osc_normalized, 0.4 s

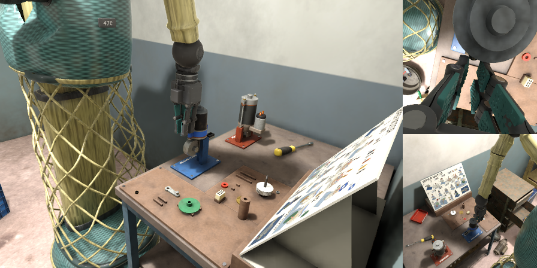R 504 55 161, 0 0 -100, 100 0 0, 15. Base. Camera 1003 -466 490, -57 69 -43, 75 66 6

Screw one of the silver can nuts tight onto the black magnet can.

[-0.060, 0.003, 0.003, 0.000, 0.000, 0.000, 0.75, 0.000, 0.000, 0.000]
